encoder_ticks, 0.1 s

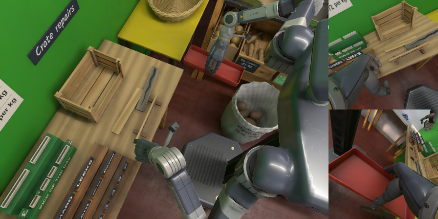R joints 95 89 -128 95 -50 59 66, 266 -371 848, 2 0 -100, 3 100 0, 96, tips 16 -15 122, 21 108 123, 4 105 125, -13 105 122, -27 98 106. L joints 70 51 -70 125 56 -95 43, 397 196 1003, -16 -27 -95, -99 -1 17, 30, tips 16 -16 107, 16 -78 107, 6 -44 74, -10 -40 66, -22 -39 60. Torso joints 610. Camera 327 400 1883, 9 -38 -92, -93 -36 6
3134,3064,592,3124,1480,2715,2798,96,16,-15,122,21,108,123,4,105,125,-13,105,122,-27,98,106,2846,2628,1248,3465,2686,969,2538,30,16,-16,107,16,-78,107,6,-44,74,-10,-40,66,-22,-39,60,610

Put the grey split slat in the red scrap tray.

3128,3111,632,3143,1515,2745,2822,92,16,24,127,21,93,127,4,92,126,-12,100,122,-27,99,105,2714,2629,1217,3456,2568,989,2641,30,16,-16,107,16,-78,107,6,-44,74,-10,-40,65,-21,-39,60,610
